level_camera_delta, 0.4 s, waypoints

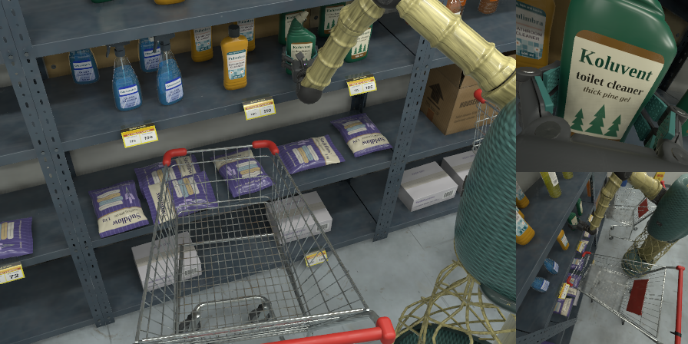R 160 1108 1780, -8 -1 100, 100 0 8, 99. Camera 1677, 1 69 72, 100 -1 0

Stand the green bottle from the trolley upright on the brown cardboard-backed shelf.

R501502500500500500490
